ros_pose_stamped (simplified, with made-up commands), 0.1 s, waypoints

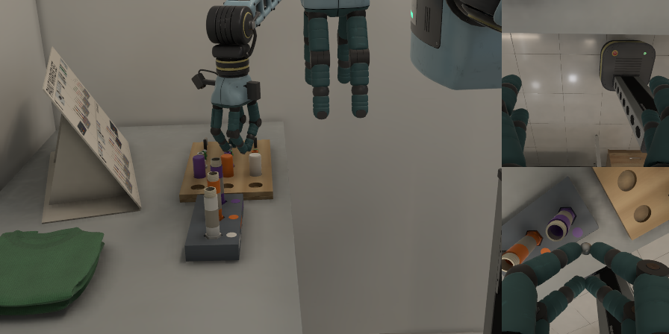R 422 -129 145, -1 0 -100, -54 -84 1, 7, tips 19 -11 131, 19 12 131, -19 7 131, -19 -7 130. L 293 361 377, 0 0 -100, 0 -100 0, 112, tips 19 66 131, 19 -66 131, -19 -66 131, -19 66 131. Base. Camera 362 1048 560, 3 -93 -37, -100 -2 -4
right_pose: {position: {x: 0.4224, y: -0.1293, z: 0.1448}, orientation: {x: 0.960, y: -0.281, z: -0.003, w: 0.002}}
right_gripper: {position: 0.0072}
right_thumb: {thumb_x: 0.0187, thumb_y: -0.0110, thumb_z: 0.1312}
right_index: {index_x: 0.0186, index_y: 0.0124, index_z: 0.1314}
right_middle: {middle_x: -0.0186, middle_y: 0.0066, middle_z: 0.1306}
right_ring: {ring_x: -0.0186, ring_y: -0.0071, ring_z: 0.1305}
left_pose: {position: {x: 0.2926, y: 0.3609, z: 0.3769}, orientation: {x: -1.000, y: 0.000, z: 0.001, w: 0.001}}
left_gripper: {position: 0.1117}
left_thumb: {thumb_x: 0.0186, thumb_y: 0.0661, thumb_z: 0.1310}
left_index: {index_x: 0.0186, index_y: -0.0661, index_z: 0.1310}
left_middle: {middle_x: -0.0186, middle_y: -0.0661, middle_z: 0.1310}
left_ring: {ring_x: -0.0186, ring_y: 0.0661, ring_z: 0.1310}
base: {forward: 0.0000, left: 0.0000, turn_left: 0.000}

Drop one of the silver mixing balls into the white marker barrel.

right_pose: {position: {x: 0.4392, y: -0.0183, z: 0.1577}, orientation: {x: 0.960, y: -0.281, z: 0.000, w: 0.002}}
right_gripper: {position: 0.0000}
right_thumb: {thumb_x: 0.0187, thumb_y: -0.0078, thumb_z: 0.1306}
right_index: {index_x: 0.0186, index_y: 0.0062, index_z: 0.1292}
right_middle: {middle_x: -0.0186, middle_y: 0.0045, middle_z: 0.1296}
right_ring: {ring_x: -0.0186, ring_y: -0.0056, ring_z: 0.1303}
left_pose: {position: {x: 0.2925, y: 0.3609, z: 0.3769}, orientation: {x: -1.000, y: 0.000, z: 0.000, w: 0.000}}
